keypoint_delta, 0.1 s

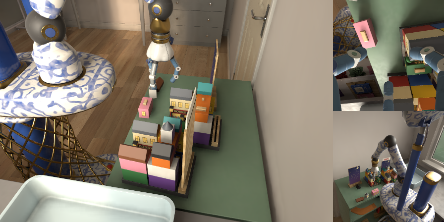R -30 464 725, -4 100 -2, 61 1 -79, 75, tips 0 -46 146, 39 23 146, -40 23 147. Base. Camera 649, -1 65 76, 100 1 0

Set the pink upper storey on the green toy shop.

R482529519462490471497504521t500501500i500500500m500500500 B500500500
